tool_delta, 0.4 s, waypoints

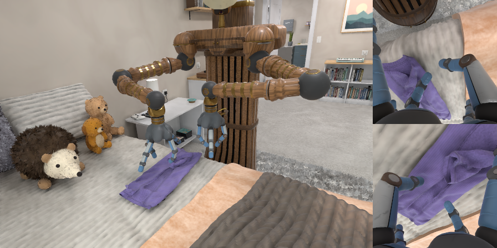R -151 531 911, 0 100 -1, 85 0 -53, 75, tips 0 -47 178, 146 0 157, 0 48 179, -145 0 158. L 95 524 1004, 0 100 0, 99 0 -12, 30, tips 0 26 177, 142 0 161, 0 -24 176, -143 0 160. Base. Camera 618, -3 37 93, 100 7 0

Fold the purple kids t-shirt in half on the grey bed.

R561456485500501508466t500518500i499500500m500481500r500500500 L503495501500500502505t500501502i503500497m500496502r497500497 B500500500
